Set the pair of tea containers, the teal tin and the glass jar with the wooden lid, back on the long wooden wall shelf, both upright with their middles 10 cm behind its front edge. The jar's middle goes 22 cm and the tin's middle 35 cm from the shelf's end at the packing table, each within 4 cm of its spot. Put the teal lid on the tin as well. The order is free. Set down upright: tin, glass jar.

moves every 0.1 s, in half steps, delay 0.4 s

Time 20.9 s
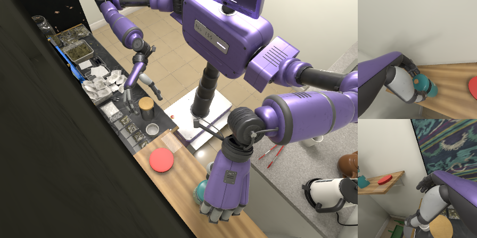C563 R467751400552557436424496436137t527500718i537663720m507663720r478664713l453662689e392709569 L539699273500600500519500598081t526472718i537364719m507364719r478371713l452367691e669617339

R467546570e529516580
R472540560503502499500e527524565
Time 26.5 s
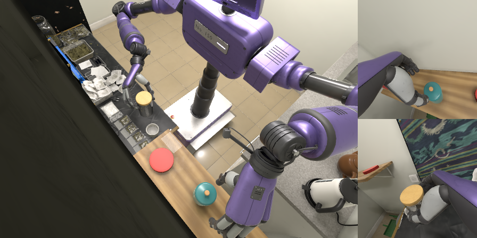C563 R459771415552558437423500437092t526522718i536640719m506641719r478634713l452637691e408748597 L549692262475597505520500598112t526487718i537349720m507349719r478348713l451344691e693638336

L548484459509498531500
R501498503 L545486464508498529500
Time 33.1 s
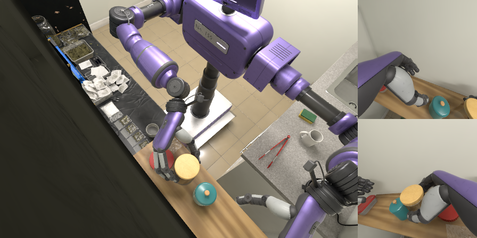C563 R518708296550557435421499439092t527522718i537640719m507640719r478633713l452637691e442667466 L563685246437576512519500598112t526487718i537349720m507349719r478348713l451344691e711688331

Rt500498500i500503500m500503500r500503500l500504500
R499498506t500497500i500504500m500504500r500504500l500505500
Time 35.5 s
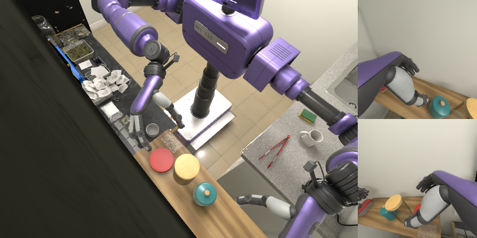C563 R495691327550557435421499439140t526499718i537665720m507665719r478666713l452667687e418656496 L563685247437576512519500598112t526487718i537349720m507349719r478348713l451344691e711688331

hold
hold
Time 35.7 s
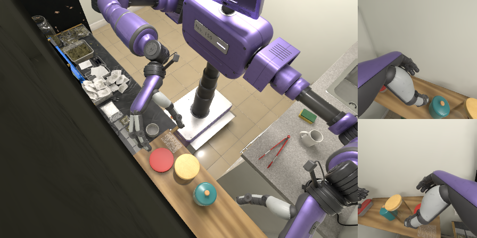C563 R495691327550557435421499439140t526499718i537665720m507665719r478666713l452667687e418656496 L563685247437576512519500598112t526487718i537349720m507349719r478348713l451344691e711688331

hold
hold
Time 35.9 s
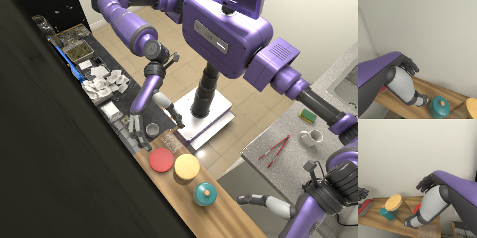C563 R495691327550557435421499439140t526499718i537665720m507665719r478666713l452667687e418656496 L563685246437576512519500598112t526487718i537349720m507349719r478348713l451344691e711688331

hold
hold
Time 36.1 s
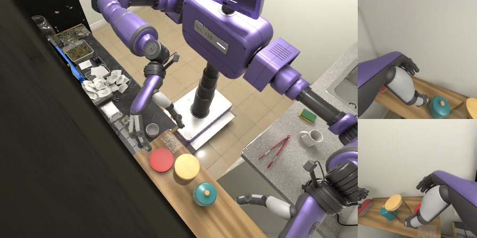C563 R495691327550557435421499439140t526499718i537665720m507665719r478666713l452667687e418656496 L563685247437576512519500598112t526487718i537349720m507349719r478348713l451344691e711688331

hold
hold
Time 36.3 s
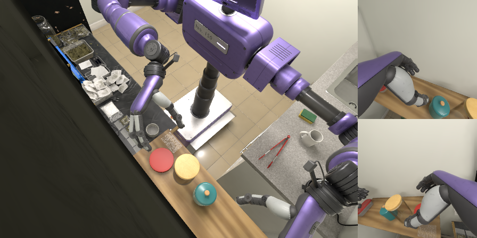C563 R495691327550557435421499439140t526499718i537665720m507665719r478666713l452667687e418656496 L563685247437576512519500598112t526487718i537349720m507349719r478348713l451344691e711688331

done
